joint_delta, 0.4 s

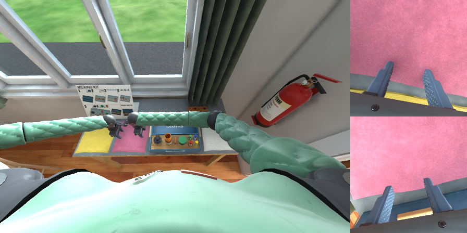R joints 46 4 -91 90 46 -87 0, 511 259 62, 0 0 -100, 100 -3 0, 51. L joints 46 68 -94 109 55 -55 -39, 516 441 27, 0 0 -100, -100 2 0, 50. Torso joints 886. Base. Head 0 57. Camera 132 8 901, 53 0 -84, 0 -100 0

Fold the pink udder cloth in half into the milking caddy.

R483495491464484532487500 L497496499494497504500500 B500500500 E500500
